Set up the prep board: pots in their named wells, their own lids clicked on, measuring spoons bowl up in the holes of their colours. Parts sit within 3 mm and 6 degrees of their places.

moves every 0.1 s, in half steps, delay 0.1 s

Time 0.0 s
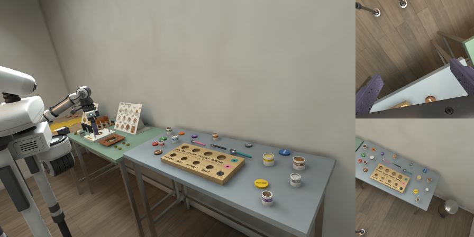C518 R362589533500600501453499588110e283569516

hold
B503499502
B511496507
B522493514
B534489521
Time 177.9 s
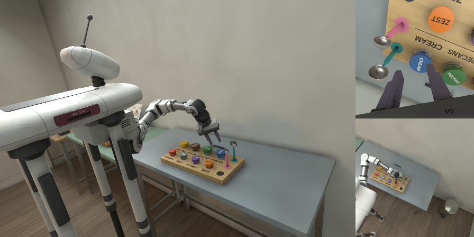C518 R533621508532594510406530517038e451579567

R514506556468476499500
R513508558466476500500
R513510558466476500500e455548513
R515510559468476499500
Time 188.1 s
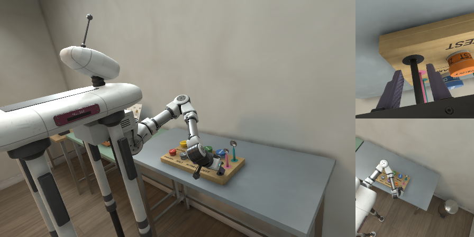C518 R530646476546574548428500569038e496568531

R464436464e502468477
R457416459e499456474
R462402463e493450478
R472400471e488452487
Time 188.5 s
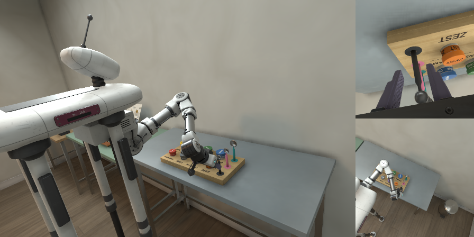C518 R524634469547574548428500570038e496563527

R483416483e485460495
R491436490e486470497
R495460496
R499476497
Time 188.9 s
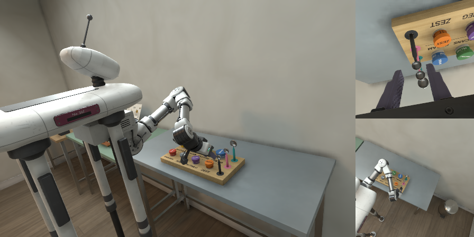C518 R520617465547574548428500569038e493555525

R500490500
R500496500
hold
hold
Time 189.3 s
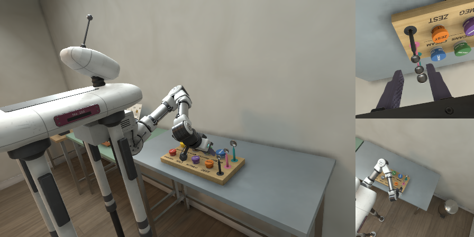C518 R519614465546574548428500569038e492553525

hold
hold
hold
hold
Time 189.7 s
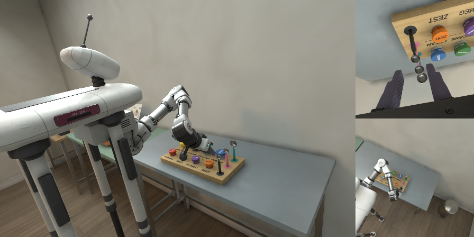C518 R519614465546574548428500569038e492553525

hold
hold
hold
hold
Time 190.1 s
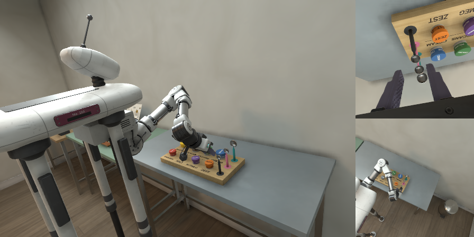C518 R519614465546574548428500569038e492553525

done
